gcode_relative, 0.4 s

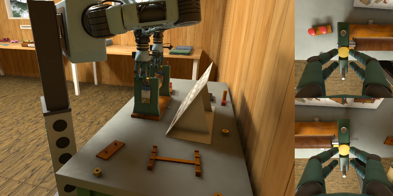R 296 -80 214, 0 0 -100, -71 -71 0, 23, tips 18 -19 131, 19 20 131, -19 23 131, -19 -23 131. L 508 130 214, 0 0 -100, -71 -71 0, 23, tips 18 19 131, 19 -20 131, -19 -22 130, -19 22 130. Base. Camera -160 -956 481, 45 82 -36, 88 -48 1

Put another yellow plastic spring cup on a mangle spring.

T1 G91 G1 X-0.1 Y0.4 Z0.9 A0.2 B-0.4 C0.0 S10.1
T1 M100 (thumb) -0.1 -13.9 4.1
T1 M100 (index) 0.0 22.5 9.0
T1 M100 (middle) 0.0 1.4 0.0
T1 M100 (ring) 0.0 -1.5 0.0
T2 G91 G1 X0.0 Y-0.5 Z0.3 A0.0 B0.0 C0.0 S10.1
T2 M100 (thumb) 0.0 15.4 4.5
T2 M100 (index) 0.0 -23.4 8.9
T2 M100 (middle) 0.0 -1.5 0.0
T2 M100 (ring) 0.0 1.5 0.0
